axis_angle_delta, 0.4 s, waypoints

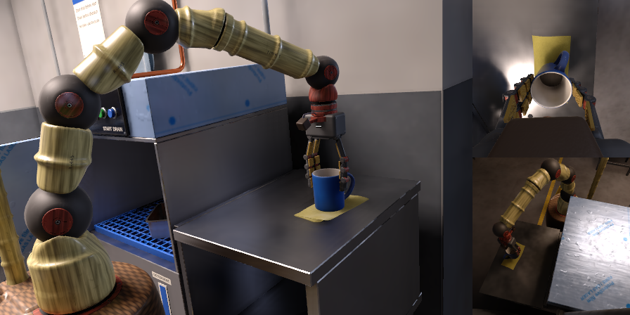R 603 -290 974, -1 0 -100, -10 -100 0, 76. Camera -254 -806 1298, 70 68 -23, 67 -73 -12

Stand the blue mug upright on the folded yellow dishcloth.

position: 0.0 0.0 0.0; rotation: -0.83 -0.56 0.02 0.3; gripper: 10.8
